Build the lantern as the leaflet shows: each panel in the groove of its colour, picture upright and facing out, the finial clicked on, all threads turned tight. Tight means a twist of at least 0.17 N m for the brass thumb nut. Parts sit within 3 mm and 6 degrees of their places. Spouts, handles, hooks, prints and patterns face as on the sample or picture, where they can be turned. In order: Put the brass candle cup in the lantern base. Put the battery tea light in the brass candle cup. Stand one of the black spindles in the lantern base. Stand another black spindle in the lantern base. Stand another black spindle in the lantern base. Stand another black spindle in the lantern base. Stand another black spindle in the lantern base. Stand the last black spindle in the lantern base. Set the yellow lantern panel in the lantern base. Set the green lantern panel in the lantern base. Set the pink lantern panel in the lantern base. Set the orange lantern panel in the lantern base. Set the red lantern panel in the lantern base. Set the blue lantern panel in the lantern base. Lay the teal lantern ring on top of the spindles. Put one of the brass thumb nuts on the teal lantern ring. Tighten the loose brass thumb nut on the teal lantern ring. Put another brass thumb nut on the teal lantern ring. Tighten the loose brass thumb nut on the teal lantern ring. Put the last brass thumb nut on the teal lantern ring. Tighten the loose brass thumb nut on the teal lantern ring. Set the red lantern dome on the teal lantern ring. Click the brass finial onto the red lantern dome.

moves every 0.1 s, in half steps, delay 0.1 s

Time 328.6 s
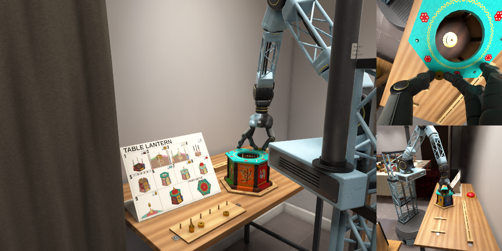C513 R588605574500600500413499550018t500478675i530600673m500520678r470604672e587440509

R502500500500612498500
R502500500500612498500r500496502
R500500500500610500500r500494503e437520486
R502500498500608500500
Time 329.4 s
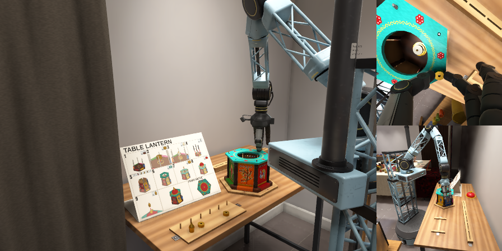C513 R588605574500600500548500588018t500478676i530594676m500520678r470596676e564447504

R500500498498604500500
R500502498500604500500e447536487
R500502498500602500500
R500500498500600500500
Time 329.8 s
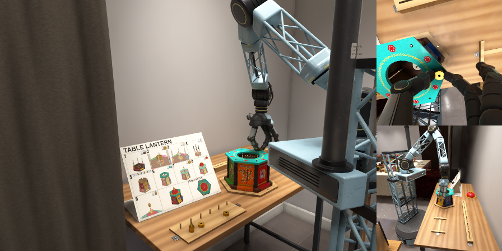C513 R588605574500600500594500533018t500478676i530594676m500520678r470595677e553454501

R500500498500598500500e451538488
R500502498500598500500
R498502498498598500500
R500500498498598500500e457540490
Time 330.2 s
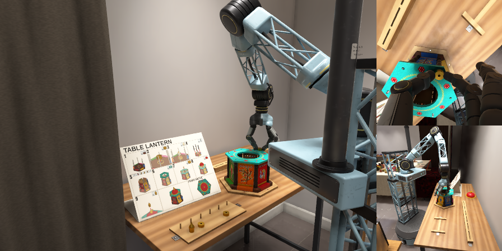C513 R588605574500600500594500465018t500478676i530594676m500520678r470595677e544461498

R500500498500596500500
R498502498500580500500
R498502498500544500500
hold
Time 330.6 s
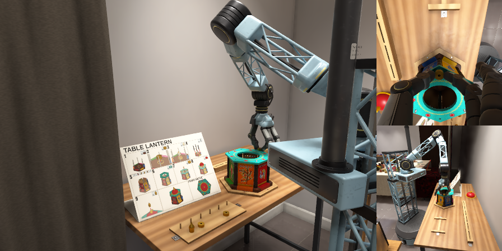C513 R588605574500600500554500416018t500478676i530594676m500520678r470595677e536468497

hold
R498500498500502500500t500506498m500490497
R498500498500500500500t500502499m500496499
R498500498498468500500t500499500m500501500e508492503
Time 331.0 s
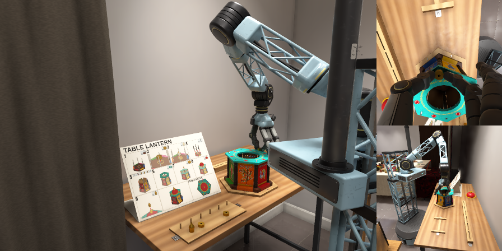C513 R588605574500600500548500412018t500478676i530594676m500520678r470595677e535469496

R498498500498430500500
R500498500500406500500t500499500m500501500e537464509
R502498500500400500500m500501500
R502498498500400500500t500497500m500502500e543462510
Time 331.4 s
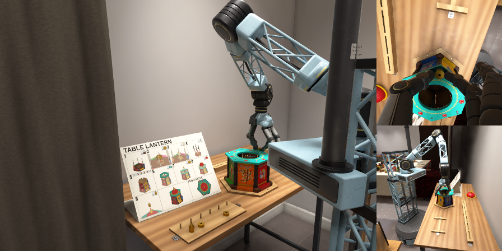C513 R588605574500600500577500436022t500477676i530594676m500522678r470595677e539465497

R500498500500400500500t500495500i500509496m500504500r500508496
R500500500500400500500t500496500i500517491r500517491
R500500500500398500500i500520488r500522486e547464512
R500500500500398500500i500516490r500519486
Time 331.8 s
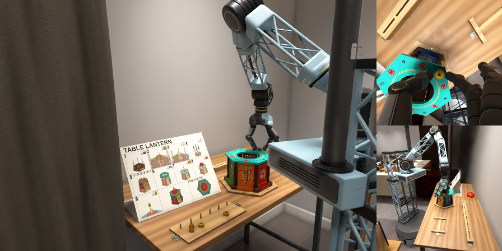C513 R588605574501600500600499500029t500473676i530602673m500525678r470602673e548457499

R500498500500398500500i500515489r500514489
R502498500500398500500r500509493e553468513
R502498500500396500500i500507494r500505496
R500500500500394500500
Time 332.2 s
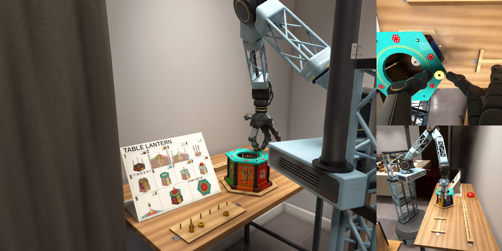C513 R588605574501600500575499566031t500472676i530621660m500526678r470623659e558450502

R500500500500392500500r500501499e555474513
R500498500500392500500
R500498500500392500500
R500498498498392500500
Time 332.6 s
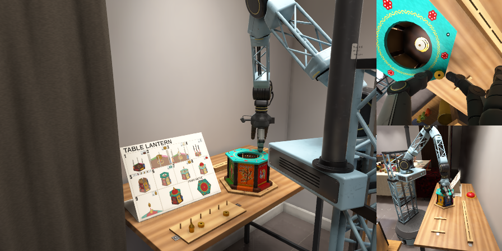C513 R588605574501600501510499599031t500472676i530624657m500526678r470624657e569445504

R502500500498390500500e553484515
R500500500500388500500
R500500500500386500500
R502498500500386500500e555486515
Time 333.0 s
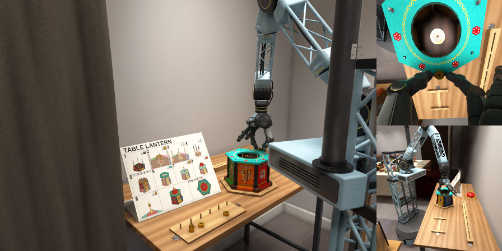C513 R588605574501600500438500578031t500472676i530624657m500526678r470624657e581441507

R502500500500388500500
R500500500500386502500
R500500500500384502500e555494515
R502500500500382500500
